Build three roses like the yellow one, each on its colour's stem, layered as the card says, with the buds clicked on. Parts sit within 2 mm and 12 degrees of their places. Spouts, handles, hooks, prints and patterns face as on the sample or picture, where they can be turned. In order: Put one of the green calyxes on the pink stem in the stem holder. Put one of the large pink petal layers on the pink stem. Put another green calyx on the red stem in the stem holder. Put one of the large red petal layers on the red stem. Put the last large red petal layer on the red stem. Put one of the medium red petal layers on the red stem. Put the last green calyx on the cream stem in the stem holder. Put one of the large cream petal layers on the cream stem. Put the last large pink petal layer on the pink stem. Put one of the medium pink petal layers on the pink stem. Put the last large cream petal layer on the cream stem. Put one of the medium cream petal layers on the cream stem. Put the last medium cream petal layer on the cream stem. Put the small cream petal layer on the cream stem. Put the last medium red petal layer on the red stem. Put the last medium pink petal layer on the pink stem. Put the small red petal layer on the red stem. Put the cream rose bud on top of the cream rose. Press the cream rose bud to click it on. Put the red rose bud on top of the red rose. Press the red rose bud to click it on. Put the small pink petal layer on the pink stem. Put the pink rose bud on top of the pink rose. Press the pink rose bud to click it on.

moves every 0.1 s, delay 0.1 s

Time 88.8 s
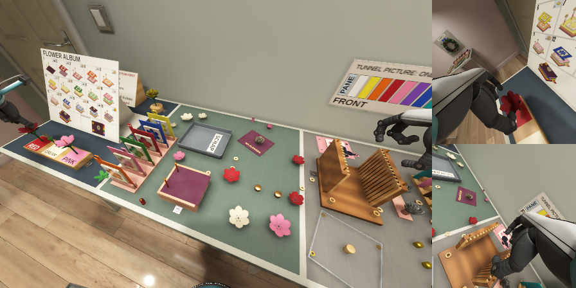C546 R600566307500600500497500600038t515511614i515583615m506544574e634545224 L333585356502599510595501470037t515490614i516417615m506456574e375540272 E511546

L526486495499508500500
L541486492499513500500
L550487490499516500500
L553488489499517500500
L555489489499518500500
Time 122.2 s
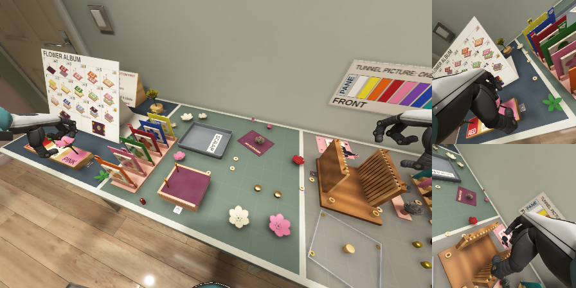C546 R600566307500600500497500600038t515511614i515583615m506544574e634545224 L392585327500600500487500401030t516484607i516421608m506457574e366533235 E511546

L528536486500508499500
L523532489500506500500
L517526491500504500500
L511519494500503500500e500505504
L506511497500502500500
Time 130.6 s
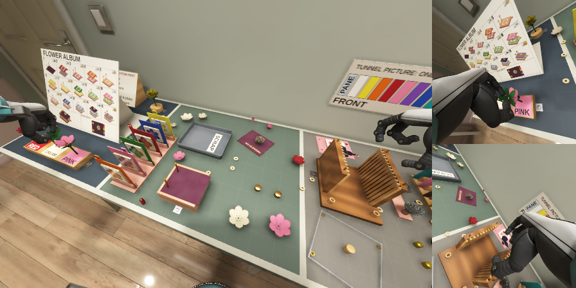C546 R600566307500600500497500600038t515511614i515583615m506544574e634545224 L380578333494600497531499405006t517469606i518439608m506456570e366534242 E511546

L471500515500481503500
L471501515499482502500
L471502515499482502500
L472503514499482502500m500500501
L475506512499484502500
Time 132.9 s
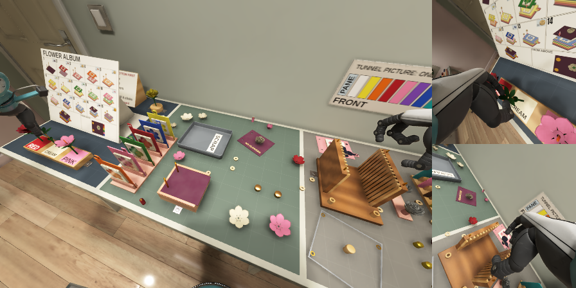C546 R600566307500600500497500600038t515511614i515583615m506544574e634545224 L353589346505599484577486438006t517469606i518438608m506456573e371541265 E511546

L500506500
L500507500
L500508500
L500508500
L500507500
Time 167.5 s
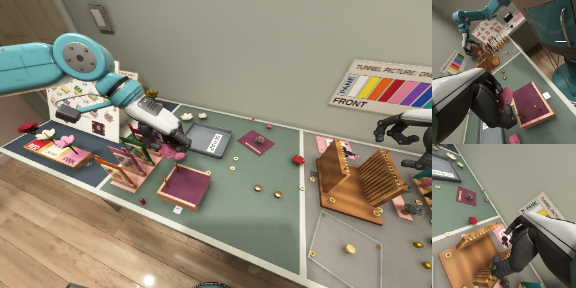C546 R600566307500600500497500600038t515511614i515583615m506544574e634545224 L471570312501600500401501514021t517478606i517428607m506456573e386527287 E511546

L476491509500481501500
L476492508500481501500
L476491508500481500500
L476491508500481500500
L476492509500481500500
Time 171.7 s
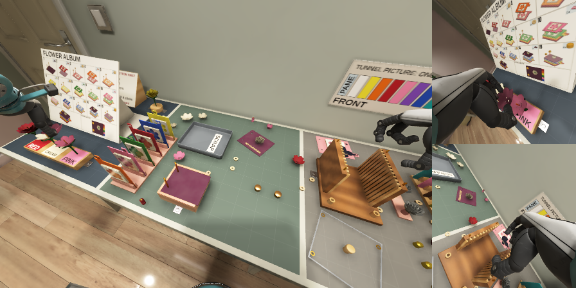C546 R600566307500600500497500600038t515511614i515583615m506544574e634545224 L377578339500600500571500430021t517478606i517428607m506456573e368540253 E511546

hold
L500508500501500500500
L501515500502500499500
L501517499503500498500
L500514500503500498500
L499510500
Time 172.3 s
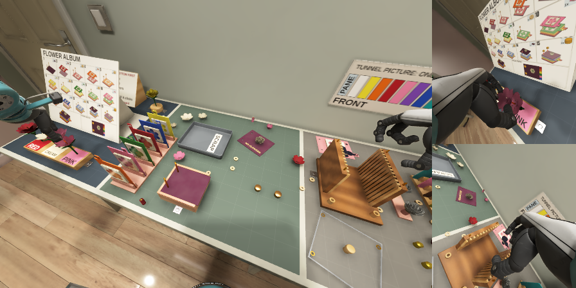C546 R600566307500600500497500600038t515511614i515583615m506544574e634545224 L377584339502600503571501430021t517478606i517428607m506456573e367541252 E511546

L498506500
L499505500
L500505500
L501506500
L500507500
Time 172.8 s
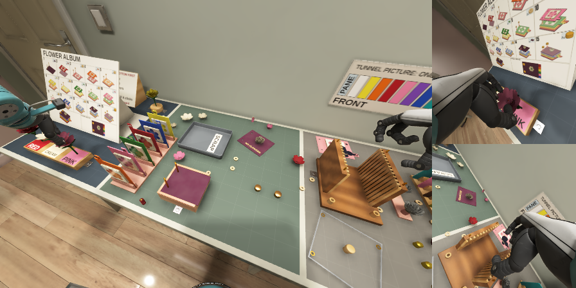C546 R600566307500600500497500600038t515511614i515583615m506544574e634545224 L377587339503600504571501430021t517478606i517428607m506456573e367541251 E511546

L500508500
L500507500
L500504500
hold
hold
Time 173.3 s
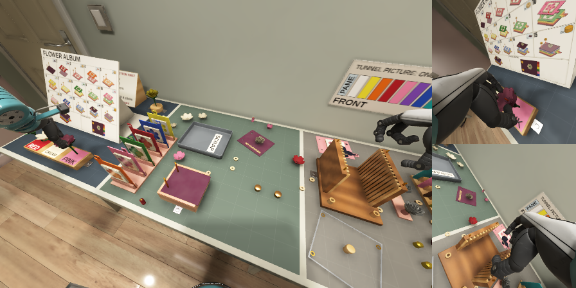C546 R600566307500600500497500600038t515511614i515583615m506544574e634545224 L377590339503600504571501430021t517478606i517428607m506456573e367541251 E511546

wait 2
R506500503500504500500t501505494i501495493 Lt500501501i500499501
R512500506500508500500 Lt499505504i499495504
R520500510499513500500t501505494 Lt499509507i499491507m500500501
R527501513499517500500t500501500i500500501m500500499 L500499501t498509506i498490507
R530502515499519500500t500501499i500500499m500499500 L500497501i499493504
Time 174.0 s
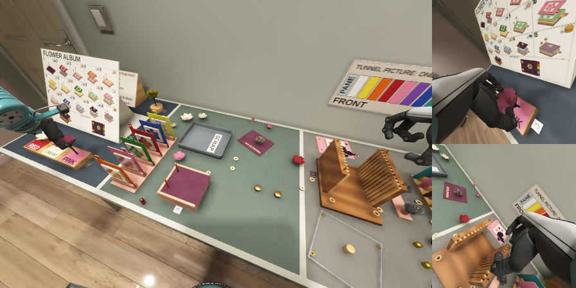C546 R607566310500600499511501599030t516516608i516578608m506544574e634545225 L377590339503600504571501430030t516484611i516422613m506457574e367541251 E511546

R530504515500520500500t500501500i500498499m500500499 L500496500t498504502
R530505515500519500500t500502499m500500498 L500495500
R530506515499519500500t500502499i500498499m500500497 L500494500t500501501
R530507515499520500500t500499499i500501500m500500501 L500493500
R530508515500520499500 L500492500t501500500
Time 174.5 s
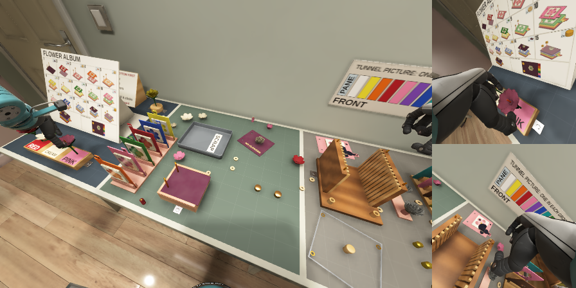C546 R623569318498600497545503589027t516518607i516576607m506544571e633547232 L377588339503600504571501430038t514490614i515417615m506457574e367541251 E511546

R530509514500519499500 L500490500
R530511515500519500500 L501488500
R530517515499519500500 L504484500500502500500
R529524514499519500500 L509480500500505500500
R525537512500516500500 L519478500500511500500
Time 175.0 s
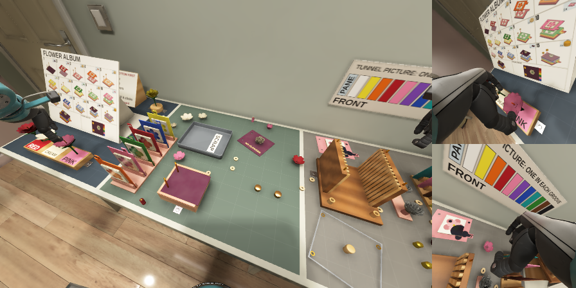C546 R639575325496600497573505568029t516516607i516577607m506544574e630550240 L378581339503600504570501428038t515489614i515417615m506457574e367541251 E511546

R520547510500512500500e495513506 L528478500500515500500
R515546507500509499500e495512504 L533481501499517500500
R511538506501507499500 L533485501499518501500
R507528504501505500500 L532487500500518501500
R505520502500504500500 L532488500500518500500
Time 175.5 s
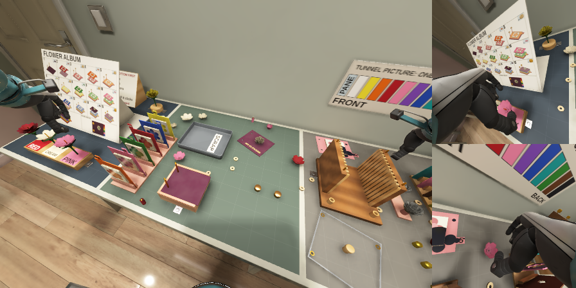C546 R647597330496600497585505552029t516516607i516577607m506544574e626556245 L393571339502600502547501412038t515489614i515417615m506457574e368539254 E511546

R502510501 L533488501499518500500
R501503501 L533489501499518500500
L533490500500518500500
L532492500500517500500
L532493500500517500500
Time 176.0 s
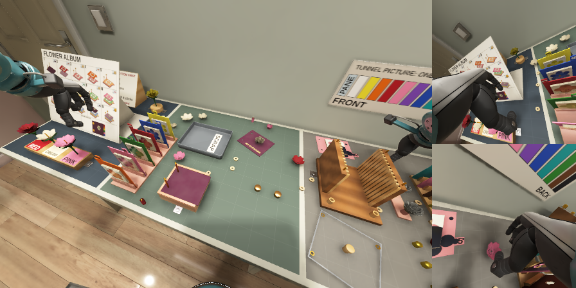C546 R648601331496600497587505550029t516516607i516577607m506544574e625558246 L411565339502600501515501401038t515489614i515417615m506457574e369537258 E511546

L532493500500518501500
Re500501500 L533493500500518501500e506490513
L533494501499518500500
L532495501500518500500
L531497500500517500500
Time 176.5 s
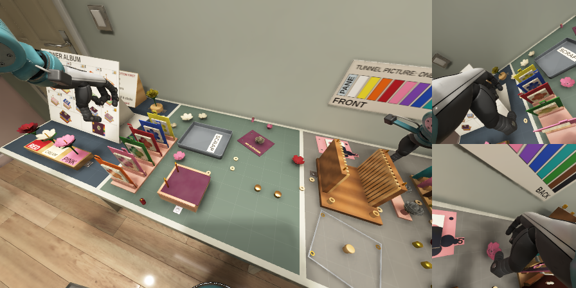C546 R648601330496600497586505550029t516516607i516577607m506544574e625559246 L428562339501600500483500402038t515489614i515417615m506457574e372532265 E511546

L528498500500515500500
L523500500500512500500
L517501500500509500500
L511500500500506500500
L506500500500503500500
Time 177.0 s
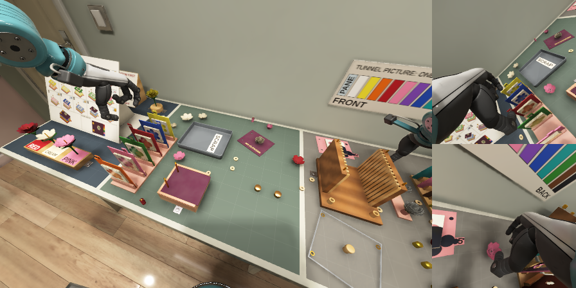C546 R648601330496600497586505550029t516516607i516577607m506544574e625559246 L440561339500600500461500408038t515489614i515417615m506457574e375529272 E511546

hold
hold
hold
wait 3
R499503498501499498500
R499506497503497496500
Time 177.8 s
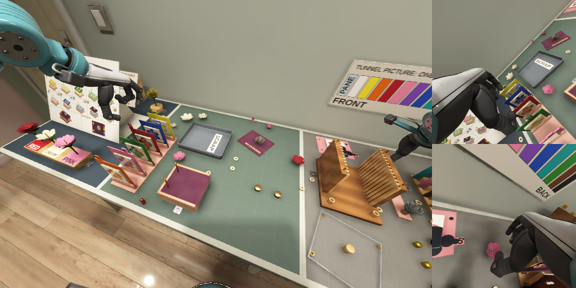C546 R648601330496600498586505550029t516516607i516577607m506544574e625559246 L441561339500600500459500409038t515489614i515417615m506457574e376529273 E511546

R499510496503496496500
R498511496503496496500
R499513498
R499515499
R500513500
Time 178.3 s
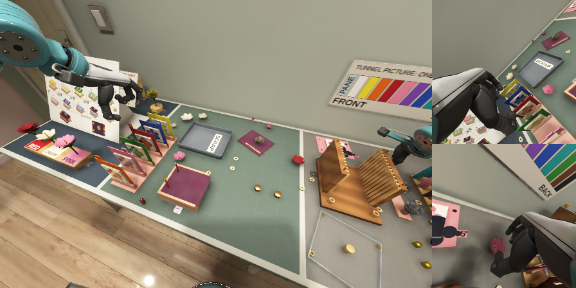C546 R648607329502600502584497555029t516516607i516577607m506544574e627561241 L441561339500600500459500409038t515489614i515417615m506457574e376529273 E511546

R500509500
R500504500
R499502500
hold
hold
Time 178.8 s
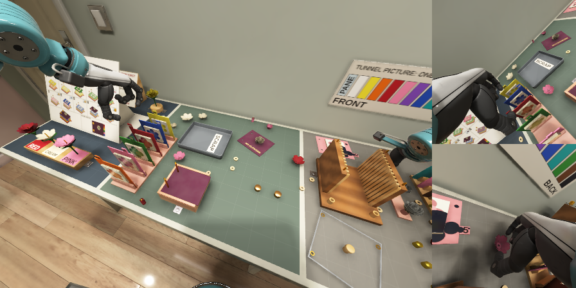C546 R648610329502600502584497555029t516516607i516577607m506544574e626562241 L441561339500600500459500409038t515489614i515417615m506457574e376529273 E511546

hold
Rt501505500i501495500
R499500501
hold
Rt500503500i500495500
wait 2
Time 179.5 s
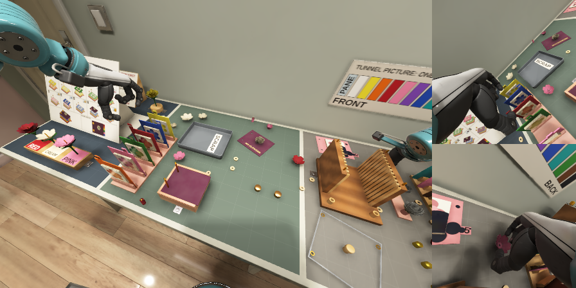C546 R648610329502600502584497555022t517521607i517572608m506544574e626562241 L441561339500600500459500409038t515489614i515417615m506457574e376529273 E511546

Rt500499499i500499499
Rm500500498
Rt500501499i500498499m500500497
hold
Ri500498500m500500497
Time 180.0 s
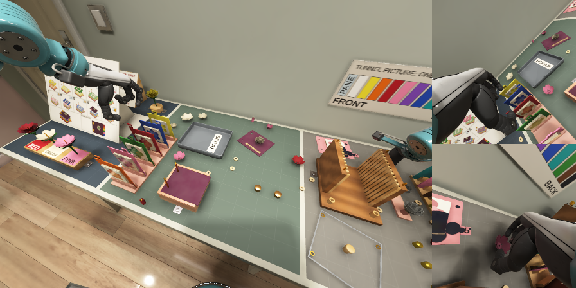C546 R648610329502600502584497555021t516521606i517570607m506544572e626562241 L441561339500600500459500409038t515489614i515417615m506457574e376529273 E511546

Rm500500497
Rt500501500i500498500
R500500500
R500497500
R500493500
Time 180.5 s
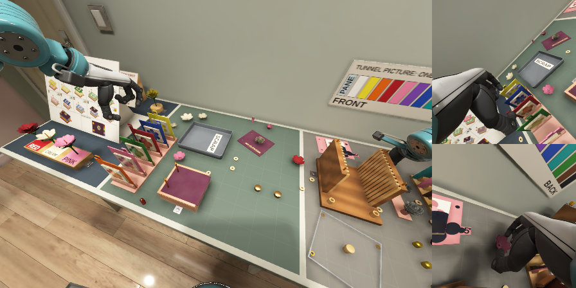C546 R648609329502600502584497555020t516522606i517569607m506544569e626562241 L441561339500600500459500409038t515489614i515417615m506457574e376529273 E511546

R500489500
R500487500
R500487500
R500488500
R500492500t500502500i500497500
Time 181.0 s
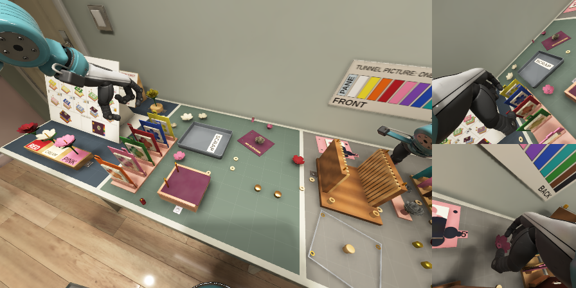C546 R648604329502600502584497555019t516522606i517569607m506544568e627561241 L441561339500600500459500409038t515489614i515417615m506457574e376529273 E511546

hold
hold
hold
hold
R498490498500498499500e503493498
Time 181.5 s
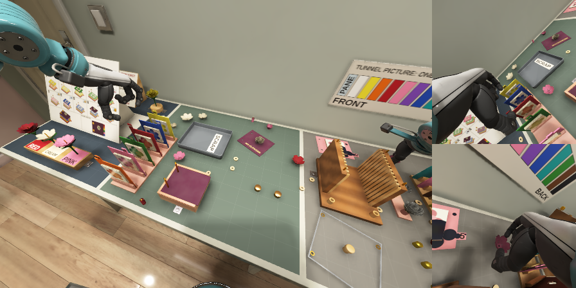C546 R648602329502600502584497555018t516523607i517569608m506544568e627560241 L441561339500600500459500409038t515489614i515417615m506457574e376529273 E511546

R496478495500496500500e506488494
R492464491500493500500
R488455487499491500500
R485451485499489500500
R483452483499487501500
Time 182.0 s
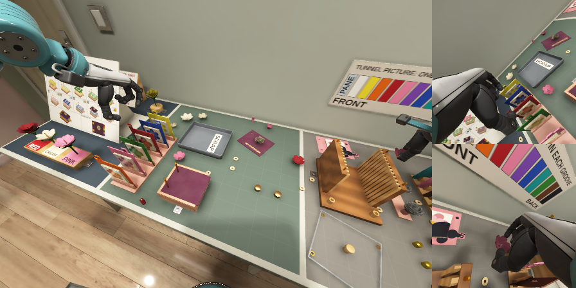C546 R644588325503600502578497562018t516523607i517568608m506544568e630554237 L441561339500600500459500409038t515489614i515417615m506457574e376529273 E511546

R479459482500485501500
R475468481500483501500
R472479481499482501500t500501499
R472487483499481501500
R471493485499481501500
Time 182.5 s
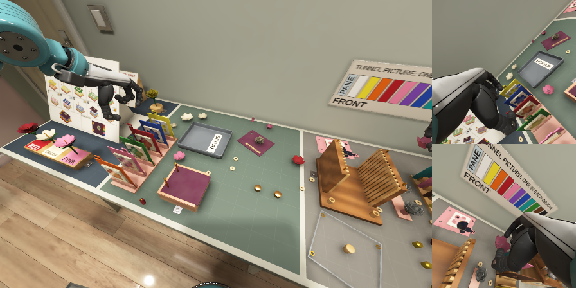C546 R632569316502600502558497582018t516523607i517568608m506544568e634547228 L441561339500600500459500409038t515489614i515417615m506457574e376529273 E511546

R470495487499481501500
R469497489499481501500
R468498491499482501500
R467499493499482500500i500498499
R467499495499482500500
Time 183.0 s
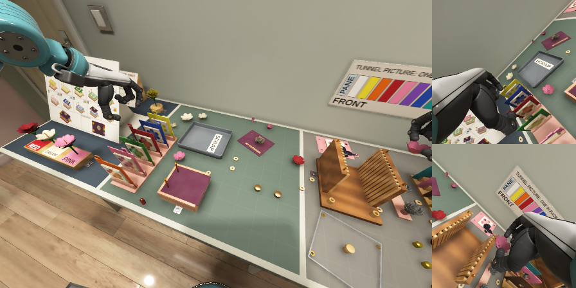C546 R616566309501600501527499596018t517523606i517568608m506544568e635545222 L441561339500600500459500409038t515489614i515417615m506457574e376529273 E511546

R470500497499484501500e500499503
R475501498499487501500
R482501499500490501500
R487501500500493500500
hold
